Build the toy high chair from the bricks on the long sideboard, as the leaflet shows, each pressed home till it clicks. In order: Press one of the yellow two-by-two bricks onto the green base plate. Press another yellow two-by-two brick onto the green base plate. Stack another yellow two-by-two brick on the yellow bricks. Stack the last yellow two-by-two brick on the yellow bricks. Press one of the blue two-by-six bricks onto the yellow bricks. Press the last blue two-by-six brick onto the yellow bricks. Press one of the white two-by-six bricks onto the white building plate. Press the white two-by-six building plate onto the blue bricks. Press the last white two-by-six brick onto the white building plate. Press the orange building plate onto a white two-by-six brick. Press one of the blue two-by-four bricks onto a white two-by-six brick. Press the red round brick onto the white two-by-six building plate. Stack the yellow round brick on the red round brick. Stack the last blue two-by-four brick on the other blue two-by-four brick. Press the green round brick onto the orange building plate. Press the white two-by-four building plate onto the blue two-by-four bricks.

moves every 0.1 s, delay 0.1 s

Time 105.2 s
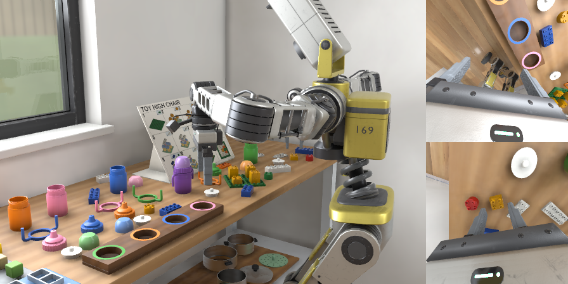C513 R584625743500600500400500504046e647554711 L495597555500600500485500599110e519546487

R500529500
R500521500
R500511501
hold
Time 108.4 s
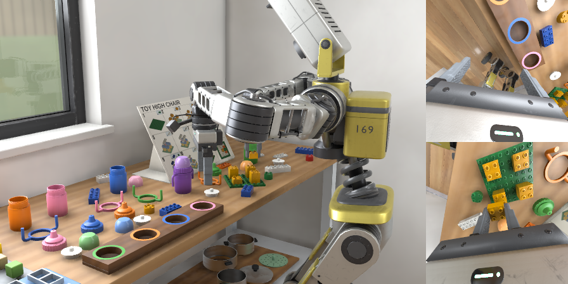C513 R534617678500600500401500489031e589557724 L495597555500600500485500599110e519546487

R470509461500497500500
R479515472
R489519484499499501500
R496520494
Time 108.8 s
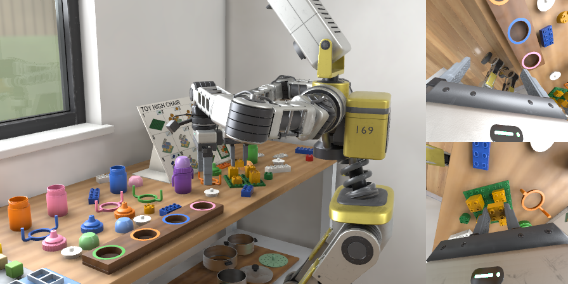C513 R522621662501600501401501485031e568560717 L495597555500600500485500599110e519546487

R499518498
R500510500
hold
R500500501
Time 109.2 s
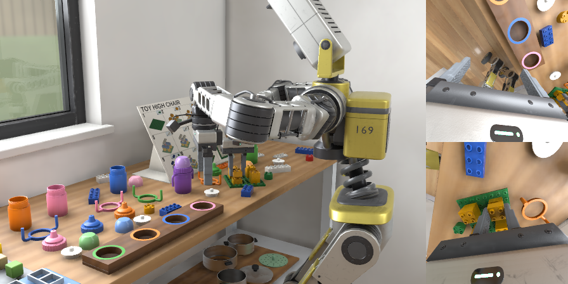C513 R521628660500600500401500485031e566564715 L495597555500600500485500599110e519546487

hold
hold
R500500500
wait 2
R500501500
R500502499
R500502499
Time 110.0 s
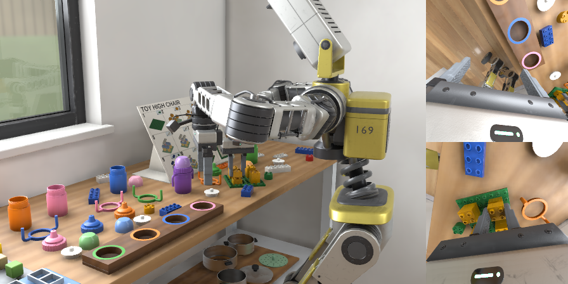C513 R521629660500600500401500485031e567564716 L495597555500600500485500599110e519546487

R500503500
R501504500
R501506500
R501508500
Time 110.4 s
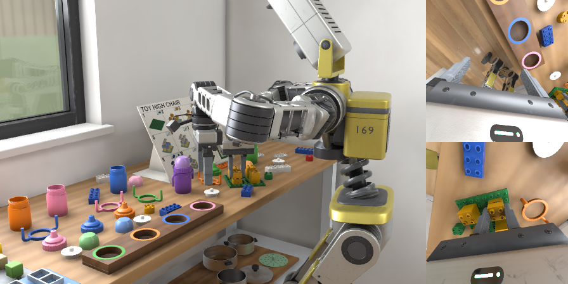C513 R521629660499600500401499485031e566564715 L495597555500600500485500599110e519546487

R501510500
hold
R501510500
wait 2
R501504500
R501499500
